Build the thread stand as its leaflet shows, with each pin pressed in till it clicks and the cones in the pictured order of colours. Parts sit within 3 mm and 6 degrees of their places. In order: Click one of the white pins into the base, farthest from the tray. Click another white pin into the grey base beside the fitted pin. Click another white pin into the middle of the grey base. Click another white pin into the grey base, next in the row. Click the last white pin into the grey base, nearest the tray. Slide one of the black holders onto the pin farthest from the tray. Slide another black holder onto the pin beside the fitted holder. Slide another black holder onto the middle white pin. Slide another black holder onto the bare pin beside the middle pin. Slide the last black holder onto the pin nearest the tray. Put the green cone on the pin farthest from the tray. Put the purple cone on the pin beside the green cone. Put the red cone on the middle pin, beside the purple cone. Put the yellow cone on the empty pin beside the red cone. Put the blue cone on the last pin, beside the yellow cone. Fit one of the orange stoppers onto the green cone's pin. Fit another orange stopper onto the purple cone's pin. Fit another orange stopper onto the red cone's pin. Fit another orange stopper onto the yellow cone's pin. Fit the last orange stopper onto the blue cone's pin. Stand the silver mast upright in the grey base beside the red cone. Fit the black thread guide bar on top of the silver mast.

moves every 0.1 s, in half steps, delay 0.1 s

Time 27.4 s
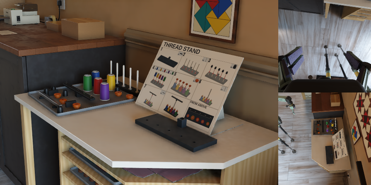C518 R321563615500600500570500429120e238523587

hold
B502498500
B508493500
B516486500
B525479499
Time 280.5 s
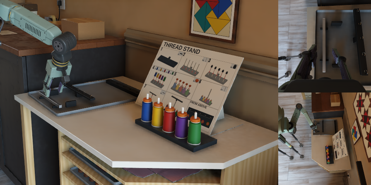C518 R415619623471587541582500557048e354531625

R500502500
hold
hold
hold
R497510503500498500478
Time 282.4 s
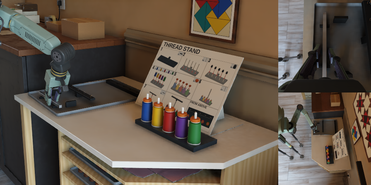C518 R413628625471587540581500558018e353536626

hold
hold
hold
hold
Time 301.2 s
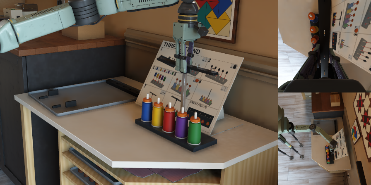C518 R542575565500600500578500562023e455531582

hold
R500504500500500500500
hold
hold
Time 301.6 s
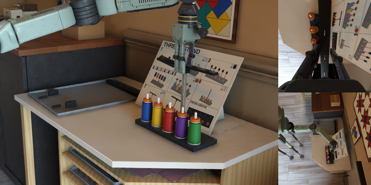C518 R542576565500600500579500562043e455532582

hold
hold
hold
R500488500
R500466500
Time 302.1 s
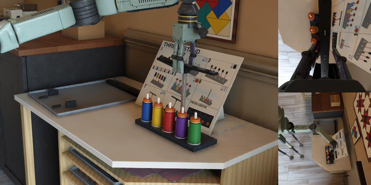C518 R542575565500600500579500562049e455531582

R497446499
R493430494
R482434484
R462454469
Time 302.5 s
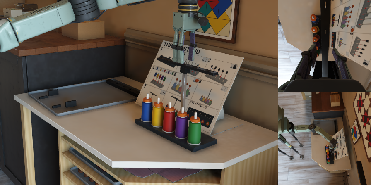C518 R541563564500600500579500562049e454525578

R446476458
R438490453
R437498452
R436500450
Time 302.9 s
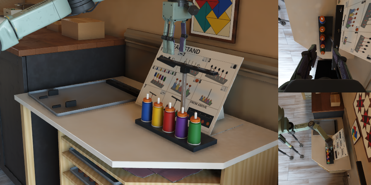C518 R529558555501600501579499562049e447521588

R437502452
R445500456
R456500465
R466500473
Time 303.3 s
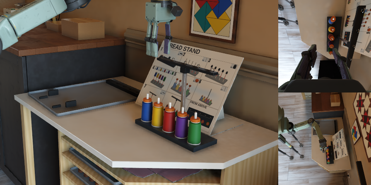C518 R516558544501600501579499562049e442518592

R479502483
hold
hold
hold
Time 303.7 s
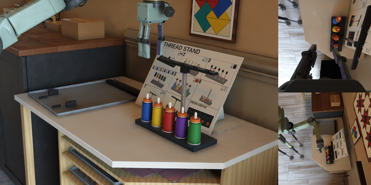C518 R512558542500600500579499562049e441518593

hold
hold
hold
hold
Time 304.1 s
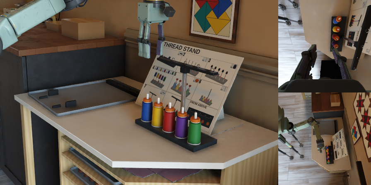C518 R512558542500600500579500562049e441518593

hold
hold
hold
hold
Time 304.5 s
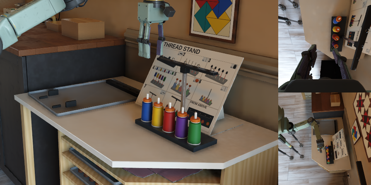C518 R513558542500600500579500562049e441518593

done
